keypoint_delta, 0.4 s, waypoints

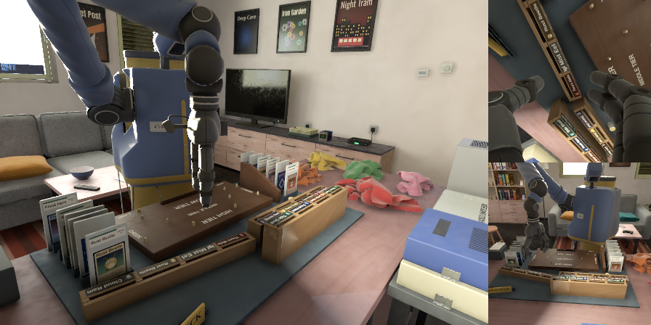R -80 244 616, 0 100 1, -19 -1 98, 70, tips 0 -52 177, 15 41 178, -15 41 178. Base. Camera 436, 1 28 96, 100 -4 0

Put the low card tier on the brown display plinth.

R462572436520500535478501462t500515499i500493499m500493499 B500500500
